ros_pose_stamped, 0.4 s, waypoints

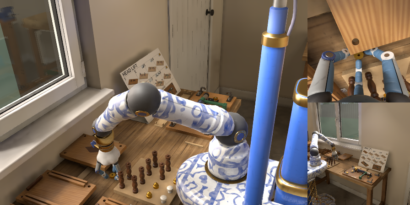R 506 95 18, 3 -11 -99, -71 -70 6, 33, tips 0 -24 147, 21 12 147, -21 12 147. Base. Camera -152 901 893, 43 -77 -47, -89 -46 -5
pose: {position: {x: 0.5063, y: 0.0945, z: 0.0185}, orientation: {x: 0.921, y: -0.386, z: 0.037, w: 0.046}}
gripper: {position: 0.0329}
thumb: {thumb_x: 0.0000, thumb_y: -0.0243, thumb_z: 0.1465}
index: {index_x: 0.0212, index_y: 0.0124, index_z: 0.1466}
middle: {middle_x: -0.0212, middle_y: 0.0123, middle_z: 0.1467}
base: {forward: 0.0000, left: 0.0000, turn_left: 0.000}

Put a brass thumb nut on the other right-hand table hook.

pose: {position: {x: 0.5062, y: 0.0946, z: 0.0192}, orientation: {x: 0.921, y: -0.385, z: 0.037, w: 0.045}}
gripper: {position: 0.0248}
thumb: {thumb_x: 0.0000, thumb_y: -0.0218, thumb_z: 0.1455}
index: {index_x: 0.0189, index_y: 0.0113, index_z: 0.1456}
middle: {middle_x: -0.0189, middle_y: 0.0111, middle_z: 0.1457}
base: {forward: -0.0001, left: -0.0001, turn_left: 0.000}
